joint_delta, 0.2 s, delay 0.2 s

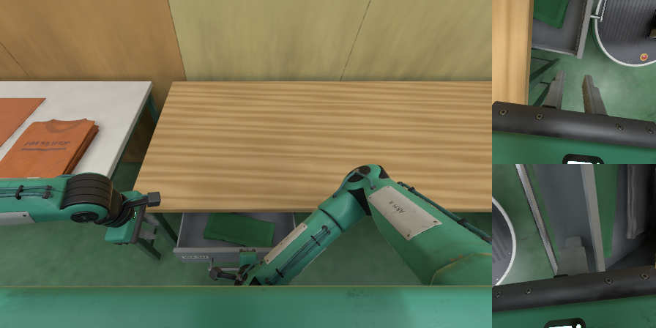R joints 57 9 -129 116 9 -90 42, 318 5 737, 57 8 -82, 82 -3 57, 0. L joints 93 71 -123 142 64 -59 -14, 343 250 930, 9 -20 -98, -100 -1 -9, 25. Torso joints 703. Base. Head 0 52. Camera 128 3 1487, 61 0 -79, 0 -100 0

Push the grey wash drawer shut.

R523510505464475515485501 L499499500499499501501500 B500500500 E500500
